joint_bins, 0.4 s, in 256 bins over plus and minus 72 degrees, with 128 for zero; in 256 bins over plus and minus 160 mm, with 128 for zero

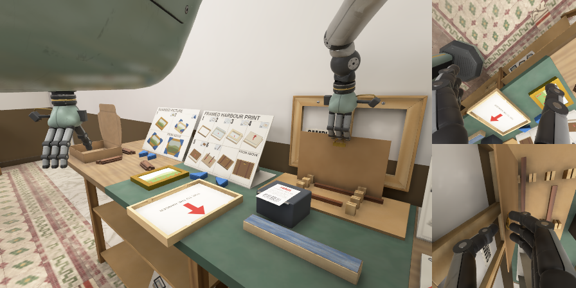R joints 95 25 -125 37 -59 16 -40, 766 -421 217, 27 -14 -95, -82 48 -30, 19, tips 0 -19 145, 23 17 147, 0 17 147, -23 17 147. L joints 100 67 -113 111 -76 -2 -32, 459 383 191, 1 2 -100, 97 26 1, 126, tips 0 84 140, 23 -82 142, 0 -83 142, -23 -82 142. Torso joints 862. Base. Camera -51 -180 368, 94 23 -24, 24 -97 -2

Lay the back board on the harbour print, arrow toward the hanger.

125 127 128 126 130 128 128 30 128 127 129 128 129 128 128 128 128 128 129 128 128 128 128 128 128 128 128 255 128 128 128 128 128 128 128 128 128 128 128 128 128 128 128 128
